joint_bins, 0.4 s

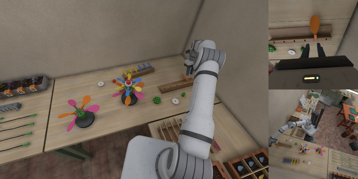R joints 9 66 52 -8 72 -36, 736 -137 124, -19 -10 -98, 50 -87 -1, 26. Torso joints 598. Base. Head 11 53. Camera -3 164 801, 59 12 -80, 20 -98 0

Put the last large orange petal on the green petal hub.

131 141 117 127 126 128 61 128 128 128 128 128 128
